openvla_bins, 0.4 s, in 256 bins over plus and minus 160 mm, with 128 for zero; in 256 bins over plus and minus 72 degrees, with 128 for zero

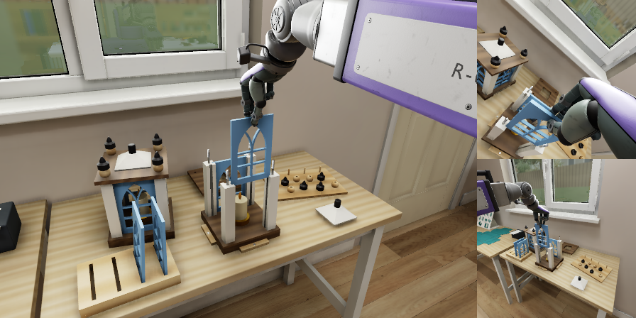R 31 -86 662, -1 89 45, -42 -42 81, 0, tips 15 40 121, 23 55 121, 7 56 122, -7 29 64, -17 30 60. Base. Camera 550, 1 -90 -44

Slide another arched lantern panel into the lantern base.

128 139 134 128 129 128 0 128 128 128 128 128 128 128 128 128 128 128 128 128 128 128 128 128 128
